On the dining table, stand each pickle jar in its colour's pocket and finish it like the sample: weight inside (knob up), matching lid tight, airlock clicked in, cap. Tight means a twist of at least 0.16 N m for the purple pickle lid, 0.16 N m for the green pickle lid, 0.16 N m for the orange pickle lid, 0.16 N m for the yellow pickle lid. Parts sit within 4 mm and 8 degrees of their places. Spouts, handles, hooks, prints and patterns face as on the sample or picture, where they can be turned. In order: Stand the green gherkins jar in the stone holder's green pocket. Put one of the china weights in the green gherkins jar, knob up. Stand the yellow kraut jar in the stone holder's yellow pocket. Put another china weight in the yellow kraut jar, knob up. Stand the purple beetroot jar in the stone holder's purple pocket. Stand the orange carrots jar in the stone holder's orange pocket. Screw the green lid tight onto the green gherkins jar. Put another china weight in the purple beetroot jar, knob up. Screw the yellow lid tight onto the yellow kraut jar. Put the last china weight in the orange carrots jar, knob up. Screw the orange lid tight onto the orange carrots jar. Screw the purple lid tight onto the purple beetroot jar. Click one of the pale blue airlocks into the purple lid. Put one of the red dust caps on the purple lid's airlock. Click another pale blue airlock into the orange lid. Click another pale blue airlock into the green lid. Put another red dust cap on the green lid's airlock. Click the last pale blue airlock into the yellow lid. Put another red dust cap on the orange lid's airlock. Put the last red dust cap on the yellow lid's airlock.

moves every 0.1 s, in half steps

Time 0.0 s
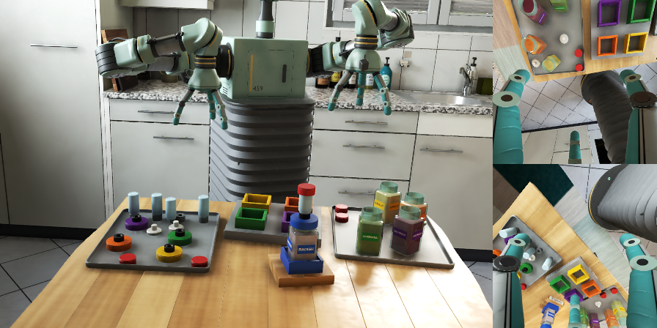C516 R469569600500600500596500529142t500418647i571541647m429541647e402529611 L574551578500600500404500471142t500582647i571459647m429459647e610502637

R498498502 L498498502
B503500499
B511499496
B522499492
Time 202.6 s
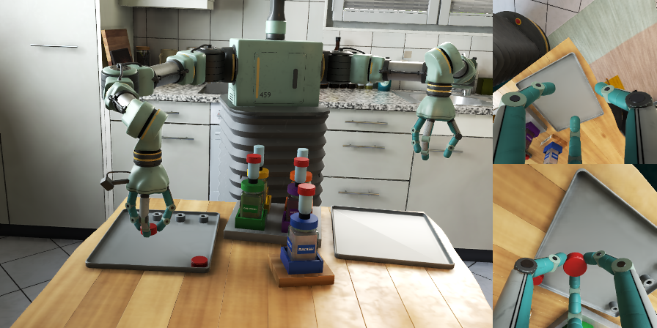C516 R446612506500600499500501600030t500477646i520512645m480511645e417542565 L621578566500600500600500491069t500543647i537479646m463479646e658533621

R612402568t500507497i491495496
R612404568m508495497
R612404568t500506498i492495497
R612404568
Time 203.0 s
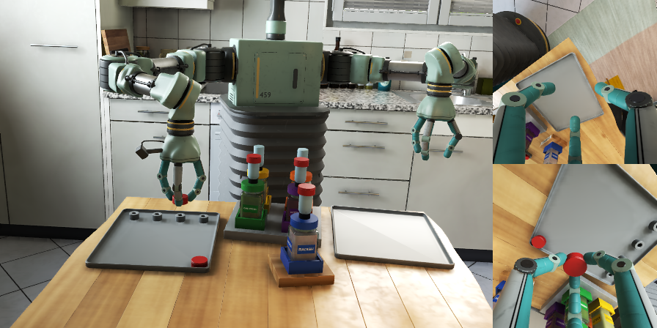C516 R464596518500600499500501600030t500477646i520512645m480511646e417535565 L621578566500600500600500491069t500543647i537479646m463479646e658533621

R611402570m508496497
R611402570i493496497m507496497
R611404570t500506498
R613406571t500505498i494496497m506497497
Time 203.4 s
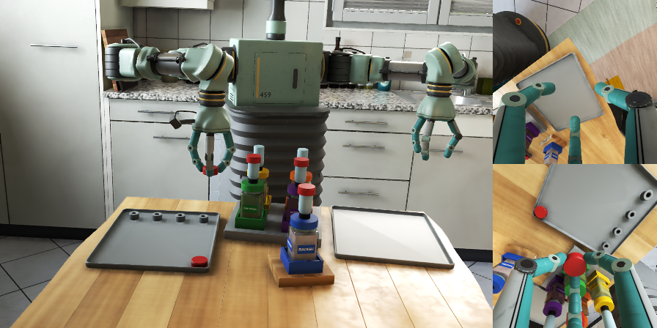C516 R481581528500600499500501600030t500477646i520512645m480511646e422528562 L621578566500600500600500491069t500543647i537479646m463479646e658533621

R617420573i494497498m506497498
R625442577m505497498
R632466582m506497498
R637486585
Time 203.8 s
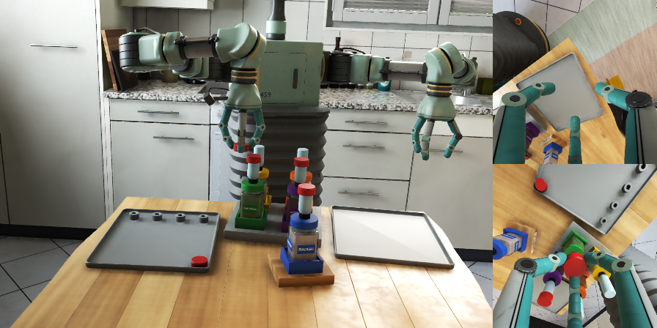C516 R499570540499600499500501600031t500477646i520512646m480511646e433522557 L621578566500600500600500491069t500543647i537479646m463479646e658533621

R639496587
R641504588502502498500
R637506587
R635510585
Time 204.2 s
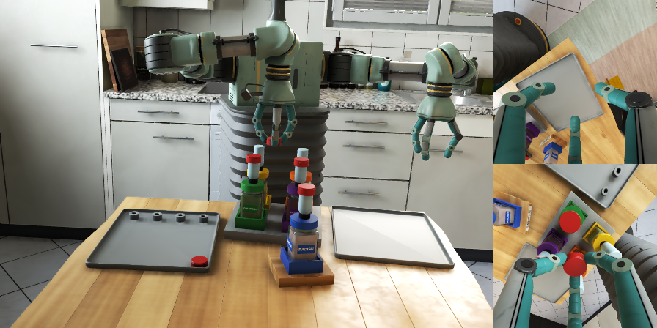C516 R517570551499600499500501600031t500477646i520512646m480512646e451522551 L622578566500600500600500491069t500543647i537479646m463479646e658533621

R621510576
R597510562
R566510542
R537508523
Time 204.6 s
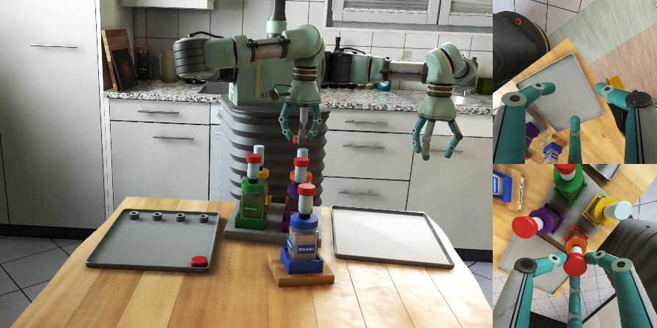C516 R535571564499600500501500600031t500477646i520512646m480512646e467524550 L622578566500600500600500491069t500543647i537479646m463479646e658533621

R517506509
hold
hold
hold
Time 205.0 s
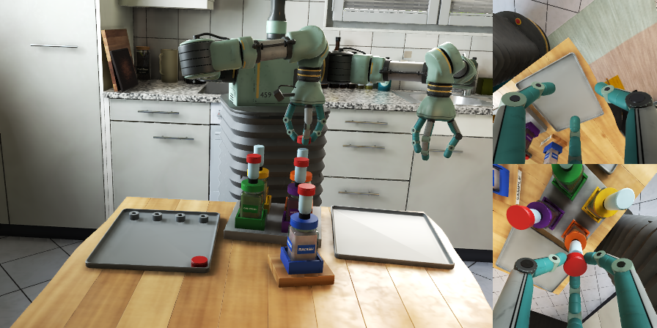C516 R537571565500600500501500600031t500477646i520512646m480512646e469524549 L621578566500600500600500491069t500543647i537479646m463479646e658533621

hold
hold
R498512498t500506498i492494496m508495497
R496522497t500512495i484490492m516491492
R496532497t500517492i479487488m521488488
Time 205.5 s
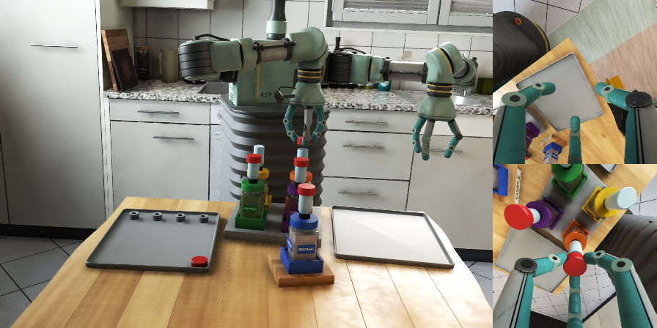C516 R537572565500600500501500600030t500477646i520512645m480511645e469525549 L622578566500600500600500491069t500543647i537479646m463479646e658533621

R498536498
R498538498t500516493m519489490
R500540498
R498540498e504530499
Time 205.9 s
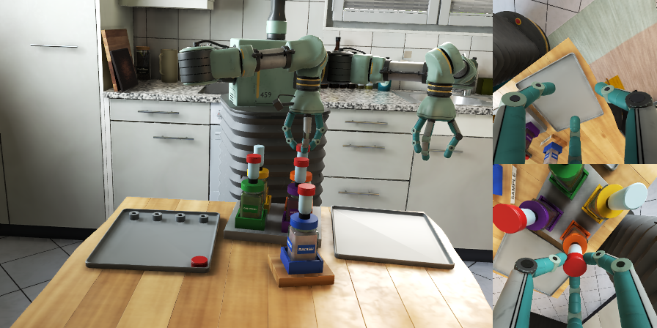C516 R537578565500600500501500600029t500478646i520511645m481511645e469528549 L622578566500600500600500491069t500543647i537479646m463479646e658533621

R498538498i480489489m519489489e504528499
R498532498e504520499 Le508492522
hold
R501518496t500518492i479488488m521488489
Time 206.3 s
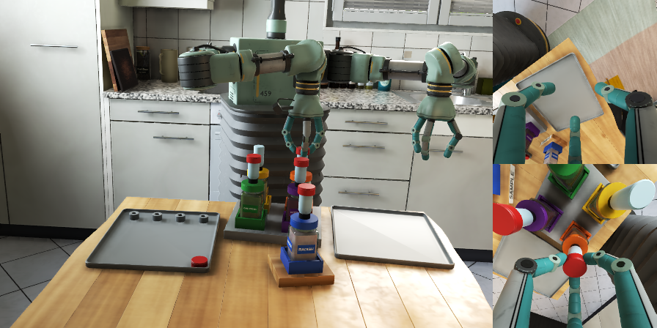C516 R537580565500600500501500600028t500478645i520511645m481511644e469531549 L622578566500600499600500491069t500543647i537479646m463479646e658532621

R499514496t500519491i478487488m522488488
R501510496i477487487m523487487
R499508496
Rt500520490i476486486m524487486
R500508498
Rm524486486
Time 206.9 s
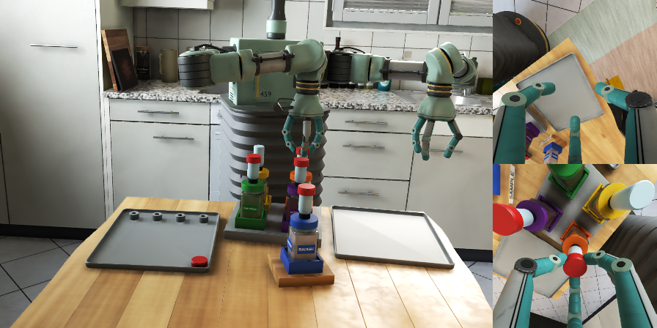C516 R537579565500600500501500600028t500478645i519511644m481511644e469531549 L622578566500600500600500491069t500543647i537479646m463479646e658532621

R500508498
Ri475486485m524486485
hold
Rt500515493i481489490m519489490
Rt500505498i493496497m507496497
Rt500499500i501500500m499500500
Rt500498500i501501500m498501500
Rt500497500i502501500m497502500
Rt500497500i503502500m497502500
